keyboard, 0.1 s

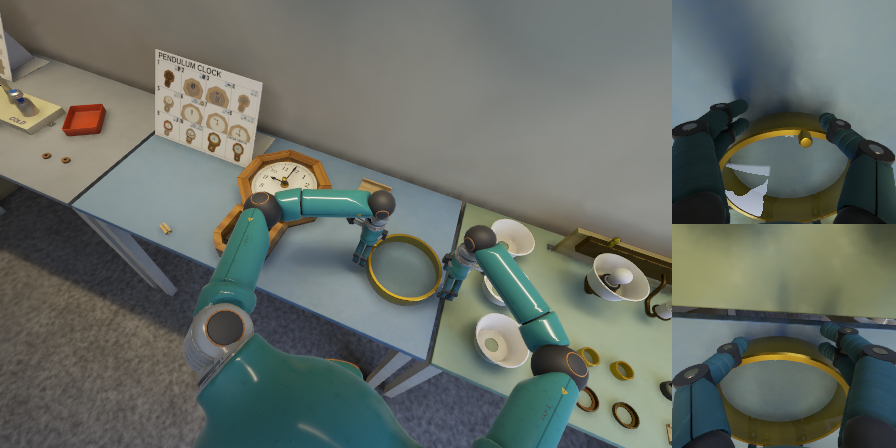R 395 861 401, 0 100 -1, -27 -1 -96, 79, tips 0 -49 145, 12 47 146, -12 48 146. L 160 861 500, -1 100 1, 50 0 87, 79, tips 0 49 145, 12 -47 147, -12 -48 147. Base. Camera 907, 6 82 57, 100 -7 0

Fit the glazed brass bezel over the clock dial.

R> a1 f1 w1 L> d2 f1 s1
